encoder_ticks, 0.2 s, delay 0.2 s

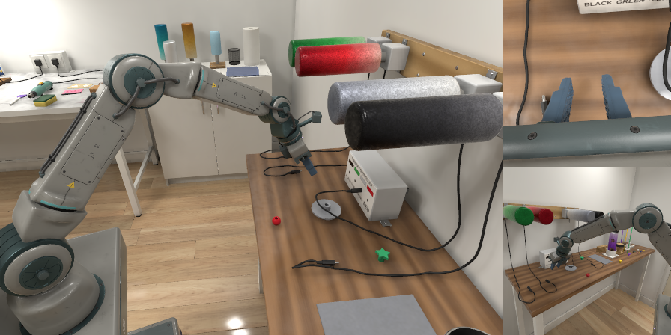R joints -26 40 -15 80 -8 34 36, 739 147 847, 49 -11 -86, -23 -97 -1, 33. Torso joints 359. Camera 333 -501 1344, 27 79 -55, 94 -34 -3
1748,2507,1873,2958,1960,2437,2453,33,359

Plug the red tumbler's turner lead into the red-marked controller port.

1643,2510,1841,2987,1939,2430,2542,33,359
